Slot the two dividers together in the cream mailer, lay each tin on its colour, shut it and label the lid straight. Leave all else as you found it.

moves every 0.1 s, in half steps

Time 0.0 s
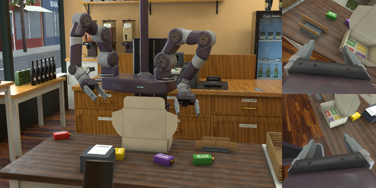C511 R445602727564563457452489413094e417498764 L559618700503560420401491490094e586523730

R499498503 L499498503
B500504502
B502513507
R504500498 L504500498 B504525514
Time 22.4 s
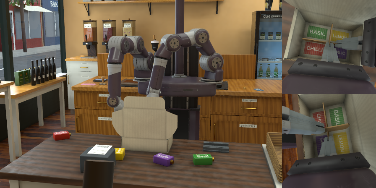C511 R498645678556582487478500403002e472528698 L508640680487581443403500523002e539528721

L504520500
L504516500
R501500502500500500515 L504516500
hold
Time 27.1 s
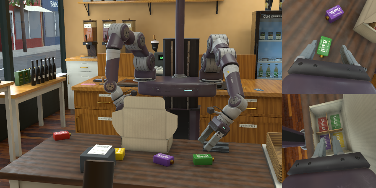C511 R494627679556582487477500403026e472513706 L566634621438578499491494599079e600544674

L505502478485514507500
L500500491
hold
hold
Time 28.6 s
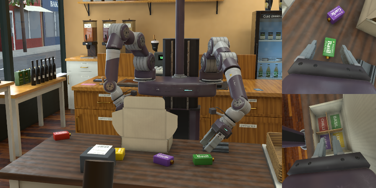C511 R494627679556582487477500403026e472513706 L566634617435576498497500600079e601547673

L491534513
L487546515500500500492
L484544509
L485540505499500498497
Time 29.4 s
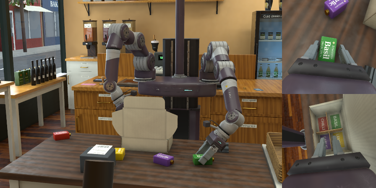C511 R494627679556582487477500403026e472513706 L561649620436577498498500600066e598558672

hold
L501498502500500500475
hold
hold
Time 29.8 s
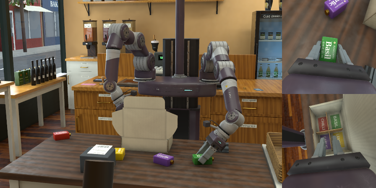C511 R494627679556582487477500403026e472513706 L561649620436577498497500600052e598558672

hold
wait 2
L499498503500500500510
L499498503500500500504
hold
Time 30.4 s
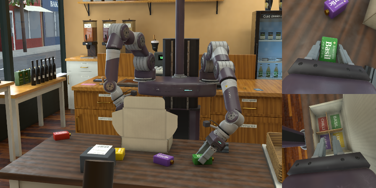C511 R494627679556582487477500403026e472513706 L561649620436577498497500600056e597558672

hold
L503494501
L503486501
L503482503
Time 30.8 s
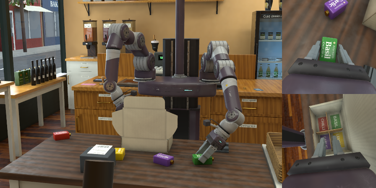C511 R494627679556582487477500403026e472513706 L561647620436577498497500600056e598557672

L503486501
L501492502
hold
hold
L501498502500500500485
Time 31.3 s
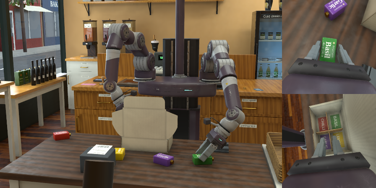C511 R494627679556582487477500403026e472513706 L562646620436577498497500600056e598555672

hold
hold
hold
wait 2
L501480502
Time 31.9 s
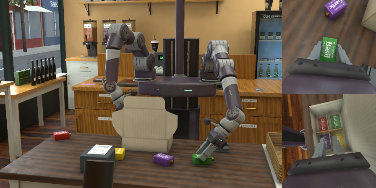C511 R494627679556582487477500403026e472513706 L562646620436577498497500600048e598555672

L502462504
L501448508
L497442517498502501500
L488448551496506502500
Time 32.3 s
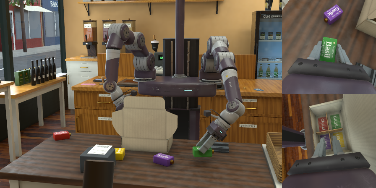C511 R494627679556582487477500403026e472513706 L562636621436577498497501600048e598545675

L480460586494510501500
L474466608492514501500
L471468614492516501500
L464470615492514501500
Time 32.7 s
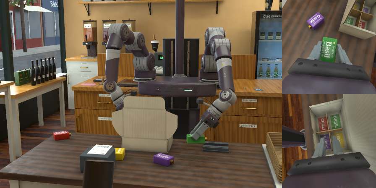C511 R494627679556582487477500403026e472513706 L557629640435576497504507600048e595530688

L452474607492514501500
L428480588490516502500
L409484565491516504500
L403490542493512503500
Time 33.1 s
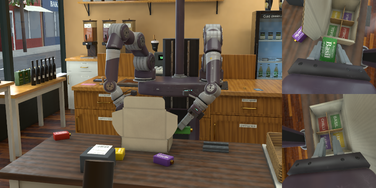C511 R494627679556582487477500403026e472513706 L542624662435576498516516597048e588523701

L408494524493510503500
L428494515495508502500
L450496512495506502500
L474496505
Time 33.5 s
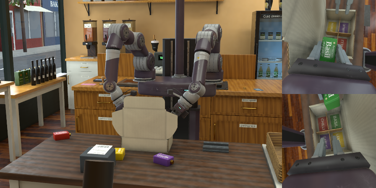C511 R494627679556582487477500403026e472513706 L526624665434575499522520595048e580524703

hold
hold
hold
hold
hold
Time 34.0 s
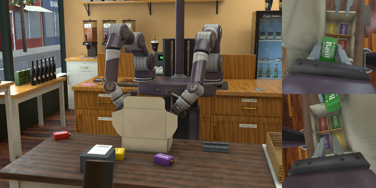C511 R494627679556582487477500403026e472513706 L524624665434575499522521595048e579524703

L477500504
L454506505
L451516504
L459526501500500500500
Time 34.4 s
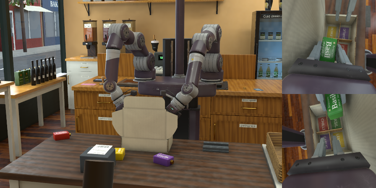C511 R494627679556582487477500403026e472513706 L517626666434575499522521595048e575526703

L476536500
L493544499
L502542499
L504538500
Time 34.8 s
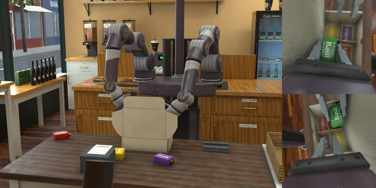C511 R494627679556582487477500403026e472513706 L513635665434575499522520595048e572534700

L503532503
L503528501
L503524501
L503520503500500500510
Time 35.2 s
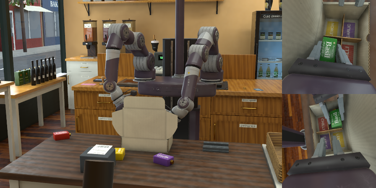C511 R494627679556582487477500403026e472513706 L513642665434575499522521595048e571540698

L503510503500500500504
L503504503
hold
hold
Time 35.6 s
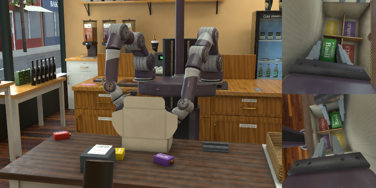C511 R494627679556582487477500403026e472513706 L513643665434575499522520595051e571541698

hold
hold
hold
R500496524501502502500 L511484506
R500494548500504500500 L519466509498500501503
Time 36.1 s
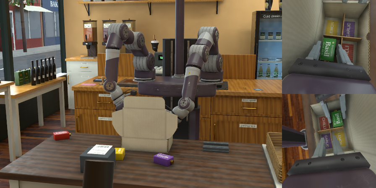C511 R493627682555582487476500403026e472512707 L515641665434575499522520595052e571540698

R501490570500506500500 L522448510
R499488586500508500500 L527440512500500500500
R499490584500508500500 L552452514504492498500
R500492568501506502500 L579470510507484497500
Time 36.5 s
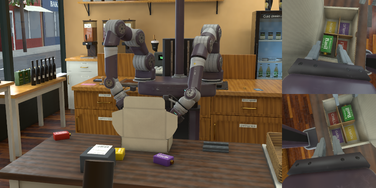C511 R493625699555582483471499404026e467508716 L524630668434575497517519597054e577529703

R503494549503504501500e497492517 L601492491509476496500e544466491
R501496532e491494515 L611506469508468499500e549482482
R500498515500500500500e493498508 L610512448502464499500
R501498506e497500503 L606514434497466499500e549506473
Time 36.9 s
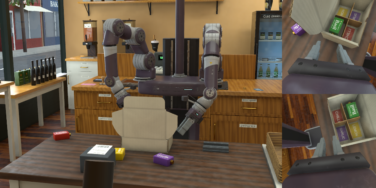C511 R493624705554582482469500405026e465507720 L547631659437576484494516599054e588526701

R502498504e502500499 L595510433496470500500e545508473
Re502500499 L581510441493474499500e539512484
L563506456493480499500
L545502469495486498500
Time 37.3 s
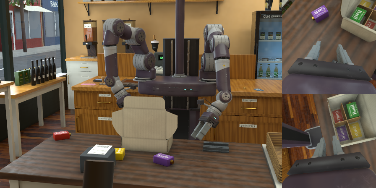C511 R493624705554582482469500405026e465507720 L561633648440575471479519596054e596528696

L524500485
hold
hold
hold
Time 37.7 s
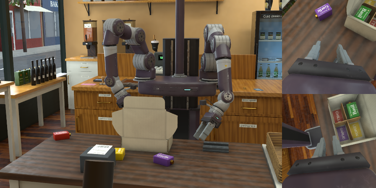C511 R493624705554582482469500405026e465507720 L564633646442575469476521595054e598528696

B504500500
B516500499
B531500498
B542500497
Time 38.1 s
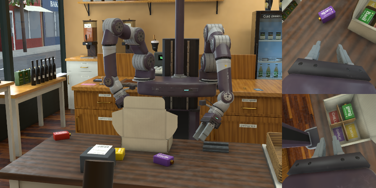C511 R491623697554582482469499405026e464507714 L562633638441575469476521595054e596528689

B547500496
B544500497
L502498504 B533500498
B518500498
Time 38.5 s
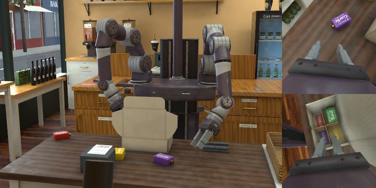C511 R486624679554582482468500405026e459507697 L557634619441575470477520595054e591528671

hold
hold
hold
hold
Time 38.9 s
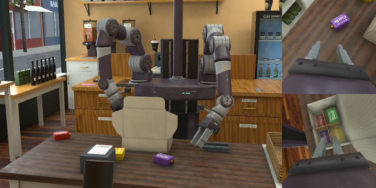C511 R487624681554582481468499405026e459507696 L557633621441575469477521595054e591528670

hold
hold
hold
hold
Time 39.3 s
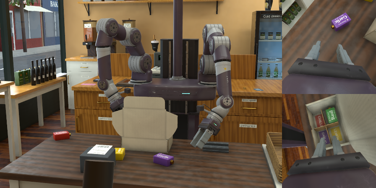C511 R486624680554582482468500405026e459507696 L557634620441575470477521595054e591529669

hold
R496498502500498500506
R476496504499486503500
R452494506496472506510
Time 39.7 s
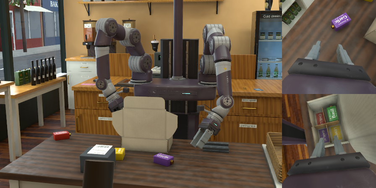C511 R483623680554583485475499403043e458506696 L557634620441575470477521595054e591529669

R426492507493456510500
R407492507494446511511
R398494498494440511500
R402496478494438511510
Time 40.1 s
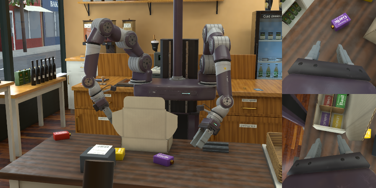C511 R462622680551586502516492402064e453506697 L557633620441575470477521595054e591529669

R419500451495440513500
R439504429493440514511
R464506415493438514500
R485512408493438514506
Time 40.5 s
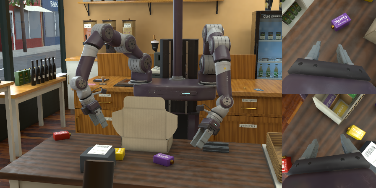C511 R451623667540590517555492417074e454513687 L557634620441575470477521595054e591529670

R513518408491438513500
R536524415491440513500
R556526429491440513500
R569526438492442510500
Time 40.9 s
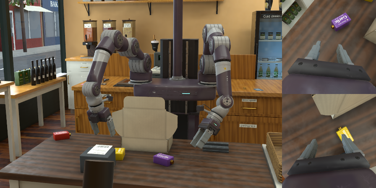C511 R459629646518595527590495456080e466520674 L557634620441575470477521595054e591528670

R568524447492446510500
R558522458493454510500
R543516469494466507500
R530512480495478504500
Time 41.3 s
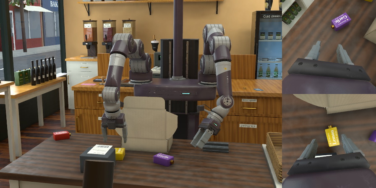C511 R470634638504596527599500485080e479524667 L557634620441575470477521595054e591528670

R515504489496488502500
R505500498
hold
hold
hold
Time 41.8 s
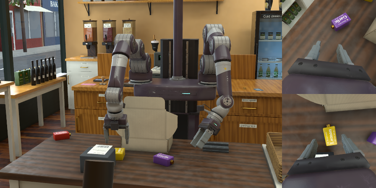C511 R472634637502597526599500489080e481525666 L557634620441575470477521595054e591528670

R503516501499500498493
R505536502499500498489
R507544506
R505540506500500500497
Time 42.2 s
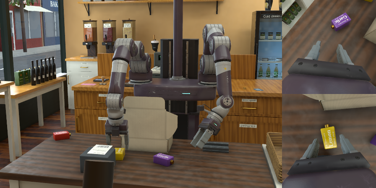C511 R473642637503597526599500489066e481530664 L557634620441575470477521595054e591528670

R501534508
R501528506
R500516504
hold
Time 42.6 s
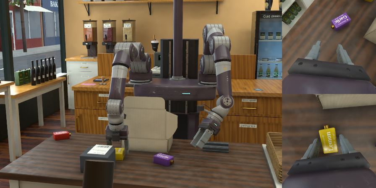C511 R473647638503596526599500489066e480535663 L557634620441575470477521595054e591528670

R501498502
R500496500498500501475
hold
hold
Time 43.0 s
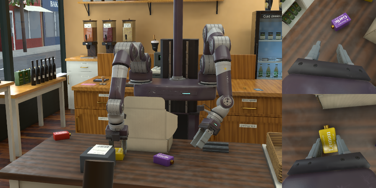C511 R473647638503597526599500489048e481534663 L557634620441575470477521595054e591528670

hold
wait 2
R502480504 L485500500502512499506
R500460504 L466500498505526498514
R492446506498502496500 L448498497508538499500
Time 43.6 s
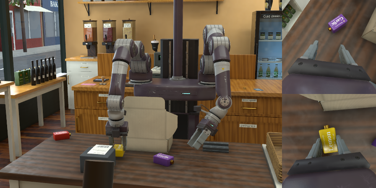C511 R473642638503597525599500489048e481530664 L552634619438576480490518598068e589529666

R479440512494504492500 L435498497510548498508
R449442528483510486500 L428500497512552497500
R420448541471516480500 L428500497512554497504
R407454551467518484500 L430498496512554497500
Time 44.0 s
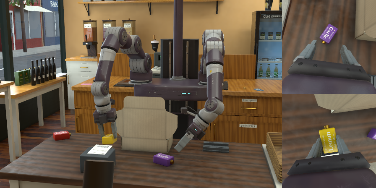C511 R462631643514598511598488483048e470517674 L538634618438578508525510596080e581533655

R408456559466518493500 L435498497512552497500
R436460577474514501500 L448500497510544498500
R469464597480508505500 L457500497508536499500
R508476610490500507500 L469498499504526500500
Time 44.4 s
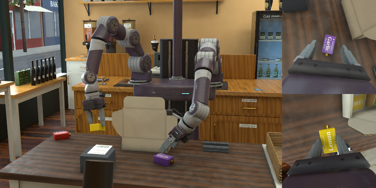C511 R448622663515598486595482476048e460504693 L525635617449577537559500580080e571544647

R540486613500492509500 L482498499503518501500
R557492612505484511500 L491498500
R565496605510476513500
R576498580513462514500
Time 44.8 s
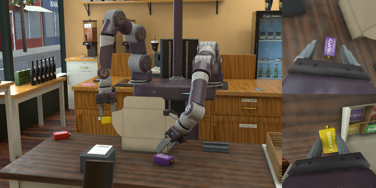C511 R458620684508599490599491486048e468496705 L523634617451577541564500577080e568548646

R582502551515450513500
R576504518513442514500
R567506494508438514500
R561506479506438513500
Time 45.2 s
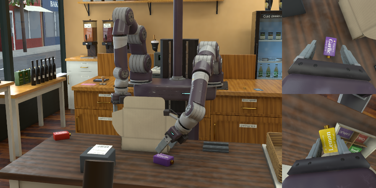C511 R475622688497600501594503533048e478494696 L523635617451577541564500577080e568548646

R559504471504436514500e567506445
R558502467500436515500e577508467
R557502465501436517500e583510475
R560502462499438518500
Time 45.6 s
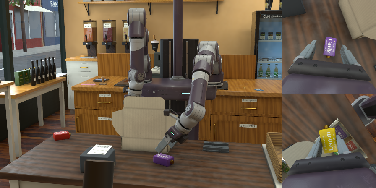C511 R487623681483599498567513573048e495496686 L523634617451577541564500577080e568548646

R561504461499440518500
R557504461499444518500e577514491
R553504463498450516500e567516503
R543502474499462512500e549512506
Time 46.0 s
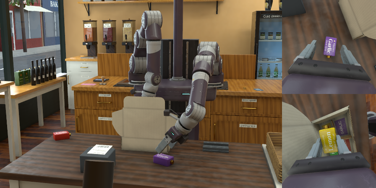C511 R499624673472595489531519593048e513499684 L523635616451577541564500577080e568548646

R531500482500472509500
R517500490500486504500
R505500498498496501500
R500498500
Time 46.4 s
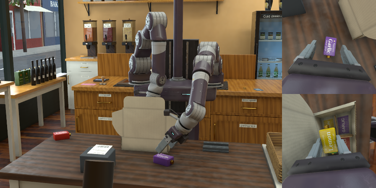C511 R502624671470594486522521595048e518500684 L523634617451577541564500577080e568548646

hold
hold
hold
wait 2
R499500503
